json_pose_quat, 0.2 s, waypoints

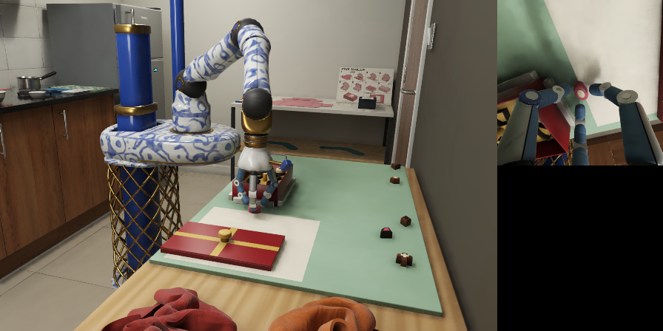R 419 -414 38, 0 0 -100, -77 -64 0, 34, tips 0 -25 147, 21 12 146, -22 12 146. Base. Camera 670 -1344 424, -27 92 -29, 96 28 2
{"arm": {"position": [0.419, -0.414, 0.038], "rotation": [0.001, -0.904, 0.427, 0.000], "gripper": 0.034, "thumb": [0.000, -0.025, 0.147], "index": [0.021, 0.012, 0.146], "middle": [-0.022, 0.012, 0.146]}, "base": [0.000, 0.000, 0.000]}

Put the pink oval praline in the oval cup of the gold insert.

{"arm": {"position": [0.419, -0.414, 0.031], "index": [0.022, 0.012, 0.146]}}
